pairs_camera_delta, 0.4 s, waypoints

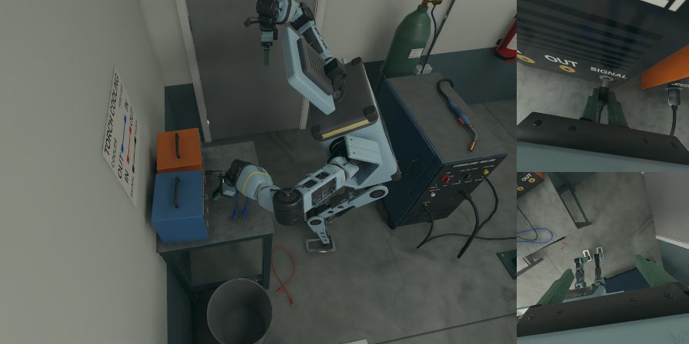R 37 -522 1405, 0 60 80, 3 -80 60, 110. L -186 102 1387, -57 55 61, -13 -79 60, 17. Base. Camera 2049, -1 -60 -80

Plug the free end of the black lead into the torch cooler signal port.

R: position x=+0 y=+0 z=+0 | L: position x=-11 y=+0 z=-1 grip=-17
